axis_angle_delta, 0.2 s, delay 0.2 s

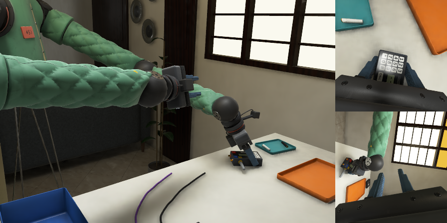R 729 -296 1094, 64 76 -12, -17 30 94, 35. L 957 -198 819, 52 -1 -86, -3 -100 0, 65. Camera 611 -1188 1283, 4 96 -29, 100 -4 2

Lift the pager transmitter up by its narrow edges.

right position: -0.1 0.0 0.1; rotation: 0.64 0.76 -0.13 37.2
left position: -0.1 0.1 3.7; rotation: -0.50 0.57 -0.66 1.3; gripper: 5.5
